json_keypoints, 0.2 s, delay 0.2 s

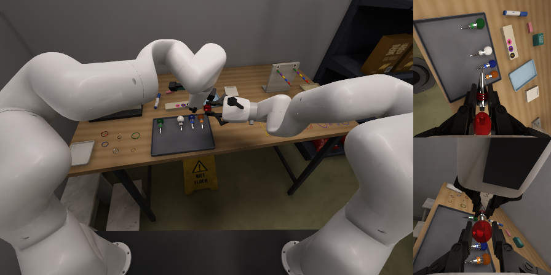R 545 -24 180, 18 98 -4, 84 -13 52, 33. L 550 46 196, 37 25 -90, 93 -15 34, 19. Camera -24 -1 644, 66 0 -75, -1 -100 0
{"right": {"points": [524.0, -142.1, 184.1, 522.8, -20.6, 165.9, 567.3, -27.5, 193.7]}, "left": {"points": [506.1, 16.0, 303.5, 568.2, 43.1, 202.6, 532.4, 48.9, 189.5]}}

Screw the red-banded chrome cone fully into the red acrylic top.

{"right": {"points": [526.1, -129.8, 183.5, 538.3, -10.4, 173.9, 555.5, -13.0, 184.6]}, "left": {"points": [506.1, 16.1, 303.5, 559.6, 44.5, 199.5, 541.1, 47.6, 192.7]}}
